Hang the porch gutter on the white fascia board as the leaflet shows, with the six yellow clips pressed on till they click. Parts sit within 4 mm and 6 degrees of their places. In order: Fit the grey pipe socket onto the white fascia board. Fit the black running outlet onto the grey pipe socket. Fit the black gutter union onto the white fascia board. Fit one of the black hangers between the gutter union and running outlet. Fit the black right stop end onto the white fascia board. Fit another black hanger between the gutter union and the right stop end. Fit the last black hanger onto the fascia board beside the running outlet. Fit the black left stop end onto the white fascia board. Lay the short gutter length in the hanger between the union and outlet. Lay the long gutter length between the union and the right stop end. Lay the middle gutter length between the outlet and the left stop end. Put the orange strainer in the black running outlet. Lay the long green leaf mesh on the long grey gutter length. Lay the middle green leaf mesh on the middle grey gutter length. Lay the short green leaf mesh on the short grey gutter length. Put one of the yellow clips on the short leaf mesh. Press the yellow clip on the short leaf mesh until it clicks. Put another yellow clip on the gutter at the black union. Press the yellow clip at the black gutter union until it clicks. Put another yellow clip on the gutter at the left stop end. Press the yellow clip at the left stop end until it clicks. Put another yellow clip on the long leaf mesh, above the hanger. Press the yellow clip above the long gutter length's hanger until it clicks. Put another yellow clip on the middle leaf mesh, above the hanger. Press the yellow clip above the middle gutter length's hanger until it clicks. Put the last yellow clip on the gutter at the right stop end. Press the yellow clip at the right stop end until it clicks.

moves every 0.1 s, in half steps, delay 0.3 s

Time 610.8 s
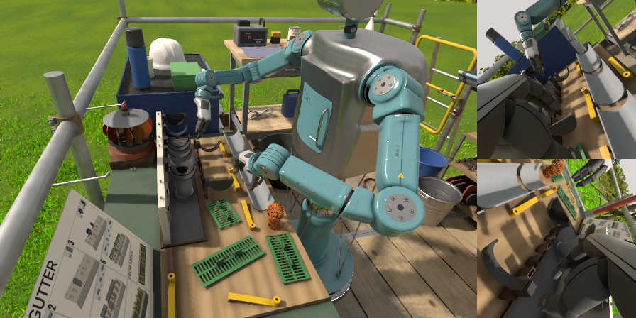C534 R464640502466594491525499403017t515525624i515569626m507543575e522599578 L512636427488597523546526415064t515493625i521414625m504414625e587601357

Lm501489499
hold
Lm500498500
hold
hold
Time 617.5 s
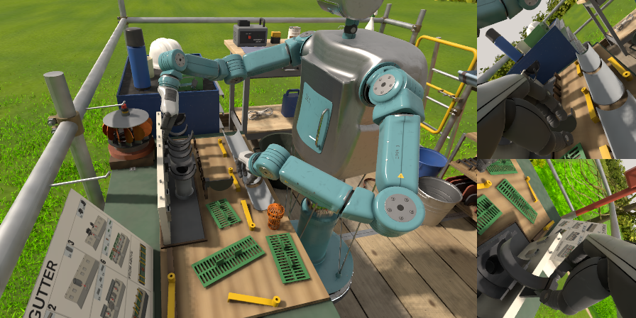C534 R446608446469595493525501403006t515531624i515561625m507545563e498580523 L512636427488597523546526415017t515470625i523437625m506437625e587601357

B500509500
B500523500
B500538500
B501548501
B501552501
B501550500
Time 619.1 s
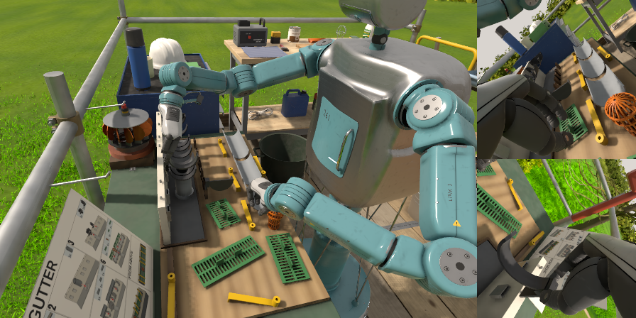C534 R455608414468595492525501403006t515531624i515561625m507545563e506580490 L520636394488597523546526415017t515470625i523437625m506437625e596601325

R545514510
R537526509
R516534501
R480536492
R458532487
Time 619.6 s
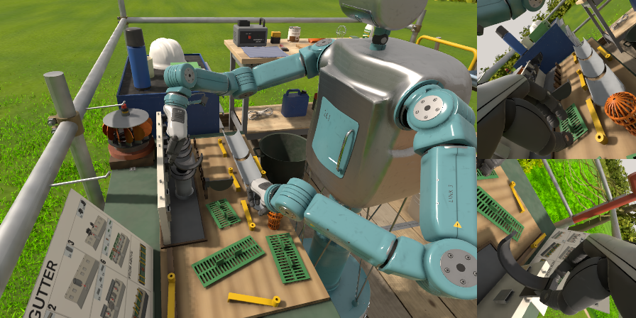C534 R459610414468594492525501403006t515531624i515561625m507545563e507584494 L520636394488597523546526415017t515470625i523437625m506437625e596601325

R464528490498500501500
R485526496
R496516500
hold
hold
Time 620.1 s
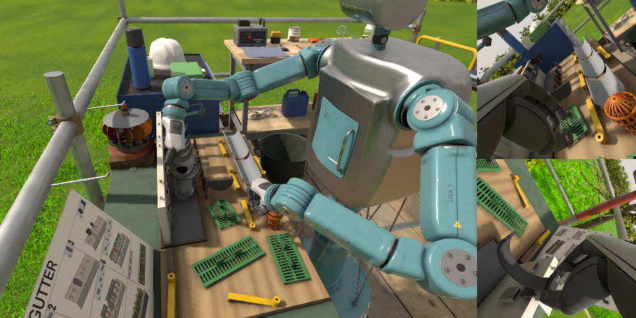C534 R455618413468595492525500403006t515531624i515561625m507545563e508585490 L520636394488597523546526415017t515470625i523437625m506437625e596601325

R500500500
hold
R497502499501500497500
R496504495503500496500
R497508495503500496500
R499510498
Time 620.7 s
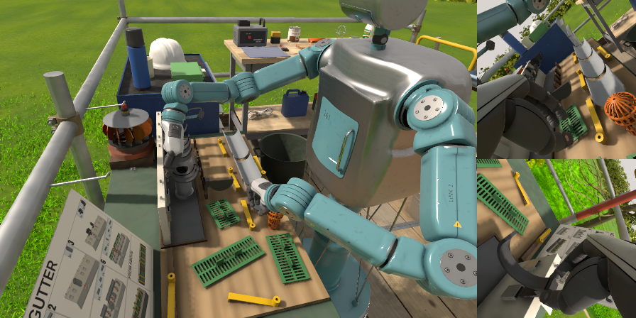C534 R455620413468594492525500403006t515531624i515561625m507545563e509586490 L520636394488597523546526415017t515470625i523437625m506437625e596601325

R498510501
R500512500
R500512500
R500512500
R500512500
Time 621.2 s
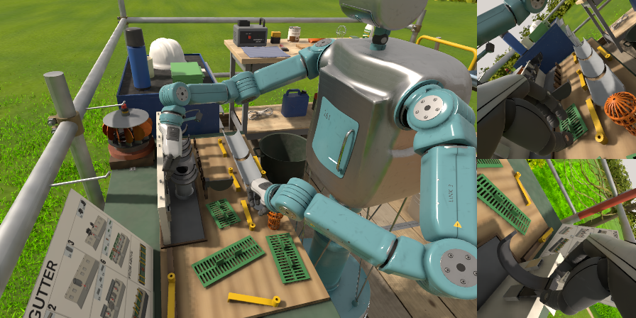C534 R454622412470595493525501403006t515531624i515561625m507545563e509585488 L520636394488597523546526415017t515470625i523437625m506437625e596601325

R500512500
R500512500
R500512500
R500512500
R500510500
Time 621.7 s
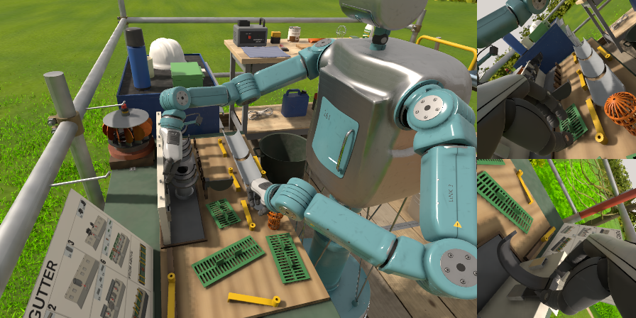C534 R454626412470595493525501403006t515531624i515561625m507545563e509587487 L520636394488597523546526415017t515470625i523437625m506437625e596601325

R500510500
R500510500
R500512500
R500512500
R500512500
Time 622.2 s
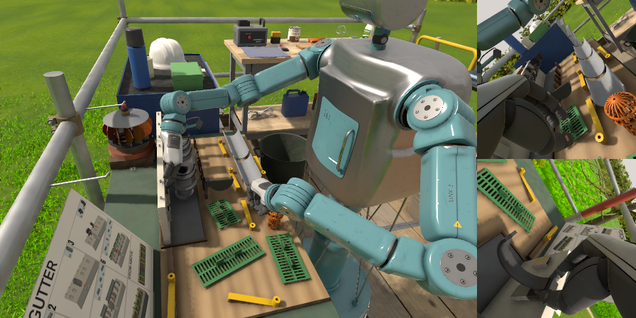C534 R454629412470595493525501403006t515531624i515561625m507545563e510588487 L520636394488597523546526415017t515470625i523437625m506437625e596601325

R500512500
hold
hold
Rt500514496i502487496
R500502500t500505499i501495499
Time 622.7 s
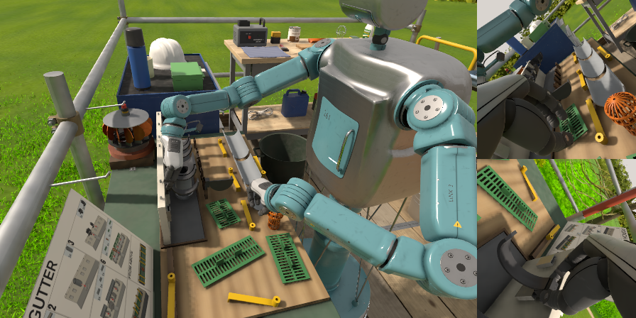C534 R454632412470595493525501403006t515531624i515560625m507545563e510589487 L520636394488597523546526415017t515470625i523437625m506437625e596601325

R500500500t500499500i500501500
Rt501499500i500501500
R500498500t501498500i500501500
R500494500t501498500i500502500
R501476502t500495500i500506500m500500502
R506458508499498498500m500498504
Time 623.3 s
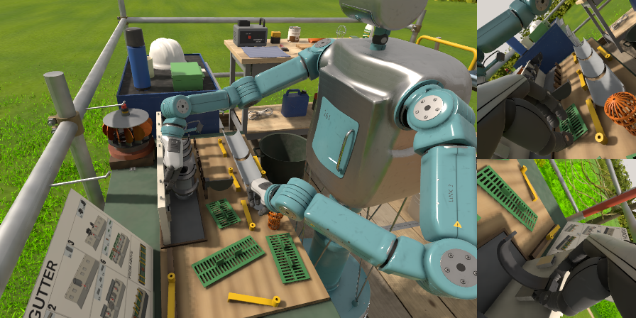C534 R454632412470595493525501403009t515529625i515563626m507545563e510589487 L520636394488597523546526415017t515470625i523437625m506437625e596601325

R527454534497490493500m499499507
R551462560494480487500t500499500m499499507
R564474578494476483500m500500503
R570482582496474482500m500500502e509522584 L498500505
R573490583496474482500m500500502 L482500526495504503500
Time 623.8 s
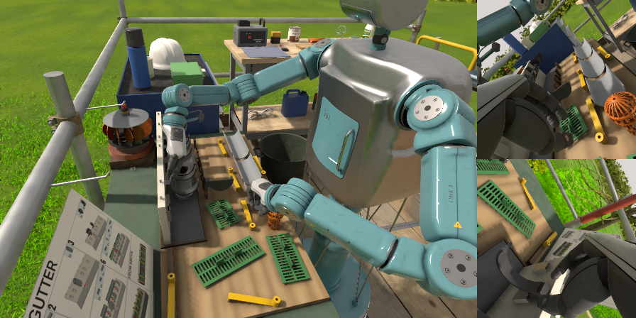C534 R458623416473596490530498405016t515524625i515569626m506543568e509588491 L520636394488597523546526415017t515470625i523437625m506437625e596601325

R571492584495474480500 L463498553488508503500
R571494584497476479500m500500502 L448498578483510506500
R570496582497476479500m500501502 L439498591479510508500
R572498581499474480500 L437500596480512509500
R569498580499474480500 L437500596480512509500
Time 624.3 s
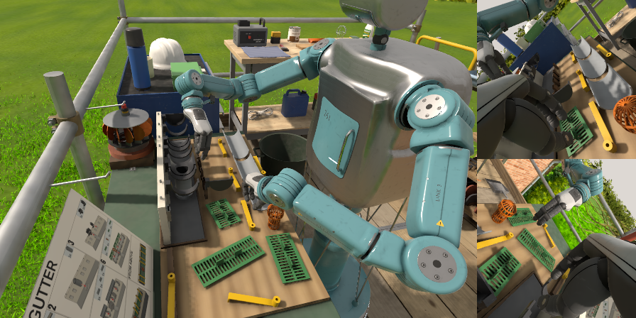C534 R477619438491598481550488414016t515524625i515569626m506543572e512595512 L515636401487598518543522412017t515470625i523437625m506437625e589604328

R564498574500476482500 L437502596481512511500
R557498564499480485500 L437504596481512511500
R546498549500484487500 L443510589483510510500
R533500537501488488500 L452514576485508510500
R518500520 L469522550491506509500
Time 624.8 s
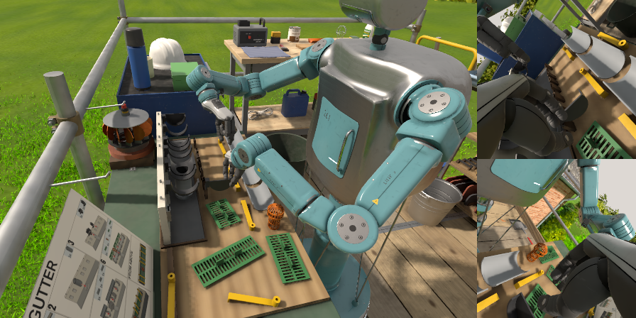C534 R496618458511598481564478426017t515524625i515569626m506544574e519598528 L498636426480598502531508405017t515470625i523437625m506437625e563606349

L482526526494504505500
L493518508
L498506501
hold
hold
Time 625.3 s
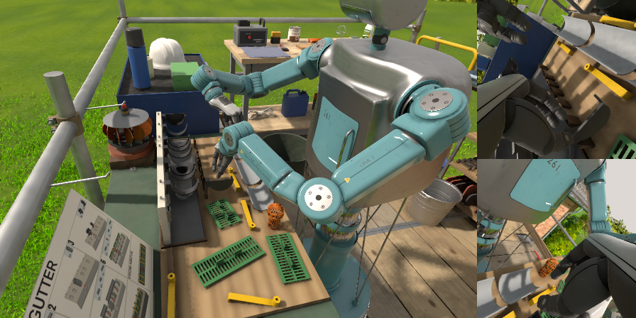C534 R502618464518597482568475431017t515524625i515569626m506544574e522599534 L489641440474596492525499403017t515470625i523437625m506437625e552604367

L500516500503500501500
L501532502
L500542500501502502500
L498538501
L500534500
L500526500
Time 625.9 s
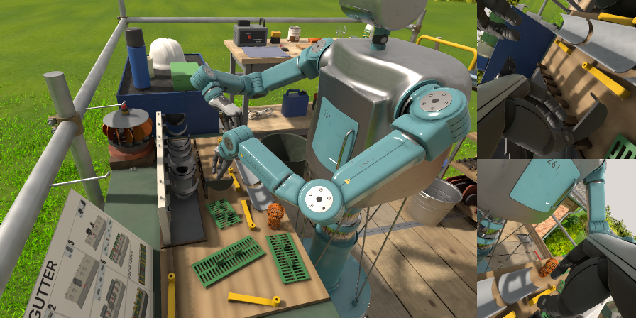C534 R502618464518597482568475431017t515524625i515569626m506544574e522599534 L489645440473596493525500403017t515470625i523437625m506437625e553606367

L500514500
hold
hold
L502502499t500496500i500502500m500503500
Lt500494500i500504500m500505500
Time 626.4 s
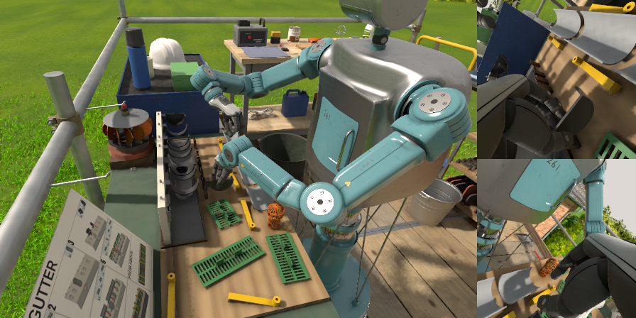C534 R502618464518597482568475431017t515524625i515569626m506544574e522599534 L488652440472596494525501403017t515470625i523437625m506437625e554608368

L500502500t500494500m500505500
Lt500494500i500504501m500505500
Lt500495500i500504501m500505500
Lt500495500i500505500m500505500
Lt500499499i500507499m500501499
Lt500493498i500504499m500503498
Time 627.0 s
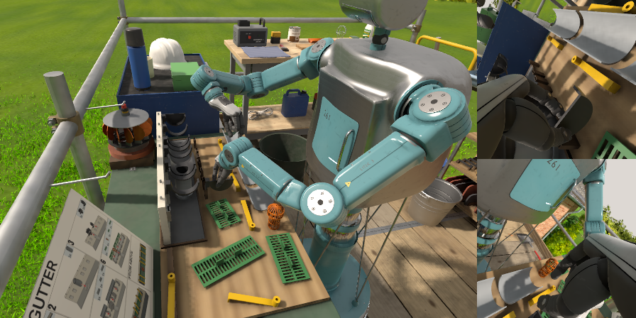C534 R502618464518597482568475431017t515524625i515569626m506544574e522599534 L489653440472596494525501403006t515463625i524441625m506443626e555608368

Lt501487495i499505498m500505497
Lt502482493i498506496m500507496
Li498507497
Lt502484494m499508496
Li498508497
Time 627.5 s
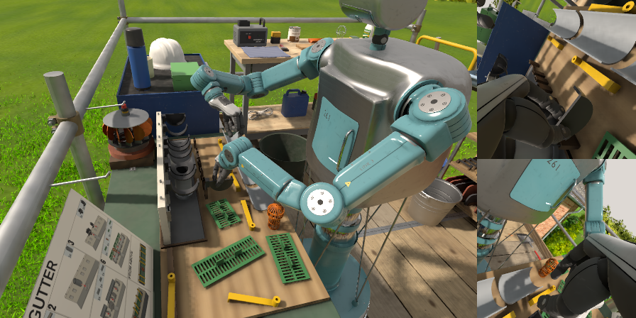C534 R502618464518597482568475431017t515524625i515569626m506544574e522599534 L488653440472596494525501403000t515461625i524446626m506445625e555608368

Rt500496500i500505500 L500488500
Rt500490500i500510500 L500468500
Rt500485500i500515500 L500444500
Rt500483500i500517500 L500428500
Rt500482500i500517500 L502414495
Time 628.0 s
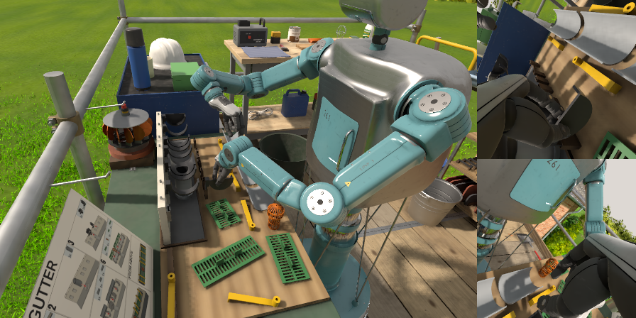C534 R502618464518597482568475431020t515522625i515571626m506544574e522599534 L488651440473596494524501403000t515459624i523445625m506445625e554608368

Rt500483499i500516499 L505400487
L511398472
L515406453
R500500500t500498500i500501500 L509426431
L496448411
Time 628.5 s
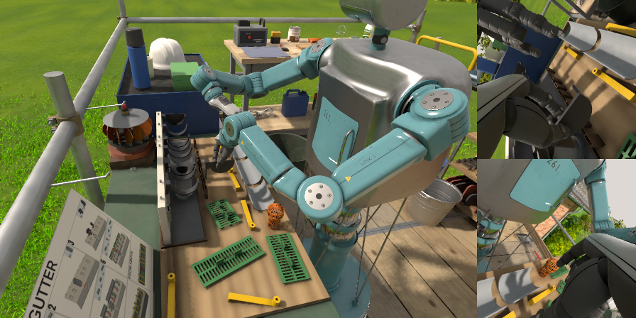C534 R502618464518597482568475431059t515497624i515598626m506544574e522599534 L489629438472596494524501403000t515459624i523445625m506446625e550601365

L476472403499498498500
L458490403
L443504408
L434512412
L432518422
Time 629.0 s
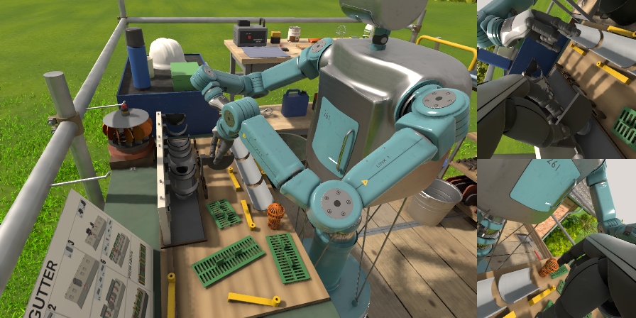C534 R502618464518597482568475431064t515493624i515600625m506544574e522599534 L488614418473596493525500403000t515459624i523445625m506446625e551594352

L437522433
L453524452
L472528473
L488522488
hold
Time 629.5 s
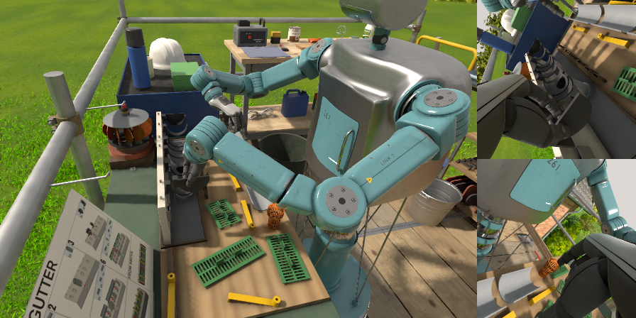C534 R502618464518597482568475431063t515493624i515600625m506544574e522599534 L471618397473596494525501403000t515459624i523445625m506446625e551589349

hold
L501502502
hold
L500500500
hold
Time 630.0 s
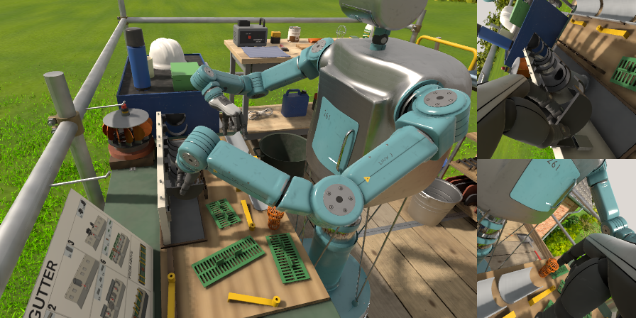C534 R502618464518597482568475431063t515493624i515600625m506544574e522599534 L469622394473596493525500403000t515459624i523445625m506446625e550589350

L499500498503502501500
L496504497505506502500
L494508496507506501500
L495510498
L498510501
L500510500
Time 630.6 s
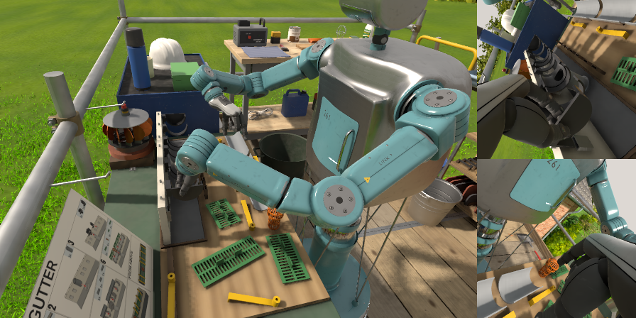C534 R502618464518597482568475431063t515493624i515600625m506544574e522599534 L468623394472596496523503403000t515459624i523445625m506446625e550590351

L500512500
L500512500
L500512500
L500510500
L500510500
